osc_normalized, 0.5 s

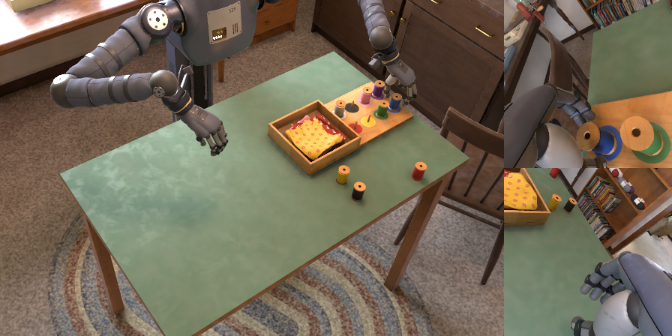R 472 -275 173, 7 5 -100, 81 57 9, 29, tips 15 25 124, 21 69 125, 4 69 125, -13 70 121, -27 72 110. L 536 416 61, -1 0 -100, -89 -46 1, 46, tips 14 -16 124, 24 -77 125, 6 -77 125, -10 -40 64, -22 -40 58. Base. Camera 1394 -838 1310, -52 40 -75, 57 82 4

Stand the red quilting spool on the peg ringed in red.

[0.000, 0.000, 0.000, 0.000, 0.000, 0.000, 0.39, 0.000, 0.000, 0.000, 0.000, 0.000, 0.000, 0.000, 0.000, 0.000, 0.000, 0.000, 0.000, 0.000, 0.000, 0.000, -0.001, -0.005, 0.130, 0.000, 0.000, 0.000, 0.04, 0.000, 0.000, 0.000, 0.000, 0.000, 0.000, 0.000, 0.000, 0.000, 0.000, 0.000, 0.000, 0.003, 0.005, 0.011, 0.000, 0.000, 0.000]
